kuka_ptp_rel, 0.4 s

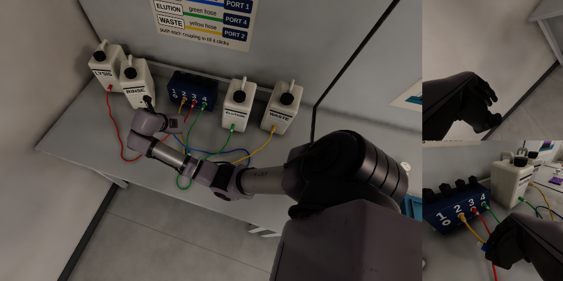R joints 23 1 81 -34 -106 146, 521 -400 941, 47 -24 -85, -76 -59 -26, 8, tips 14 35 124, 21 58 125, 5 58 126, -12 43 55, -28 40 51. L joints 10 15 125 0 -95 0, 480 372 1050, 4 26 -97, -100 -3 -5, 23, tips 15 -28 124, 22 -66 125, 5 -66 125, -11 -40 67, -27 -38 59. Torso joints 527. Base. Head -66 62. Camera 186 -59 1621, 19 -43 -88, -91 -41 0

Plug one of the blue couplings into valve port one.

R: PTP_REL {A1 0.08, A2 0.24, A3 -0.04, A4 0.13, A5 0.01, A6 -0.07}
R: GRIP(0.0)
L: PTP_REL {A1 0.09, A2 -0.51, A3 -0.06, A4 -0.37, A5 -0.02, A6 -0.25}
SET_base({forward 0.6, left -9.1, turn_left 1.29})
